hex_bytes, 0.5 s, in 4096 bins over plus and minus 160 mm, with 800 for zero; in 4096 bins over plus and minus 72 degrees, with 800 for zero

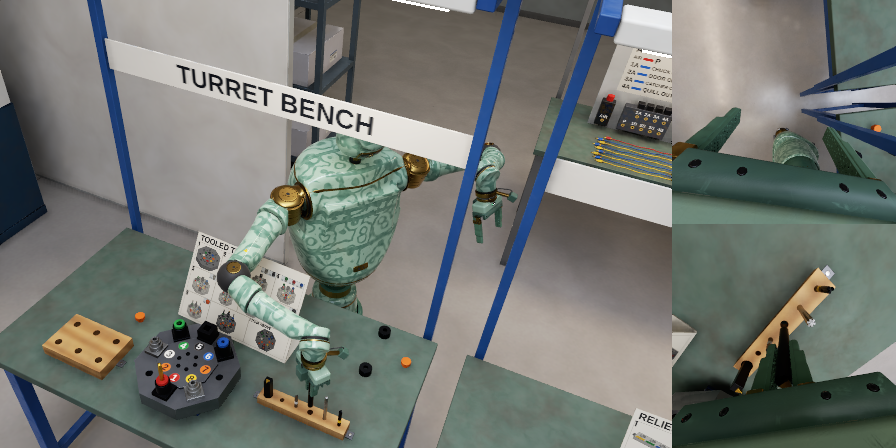R 26 1368 963, 0 100 0, 51 0 -86, 16. L 593 1181 1476, 25 94 -21, -68 1 -74, 110. Base. Camera 1511, 4 63 78, 100 -7 0

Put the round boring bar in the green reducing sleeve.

62B5533E97EE7FCB2CFF9800800800800800800000800800800
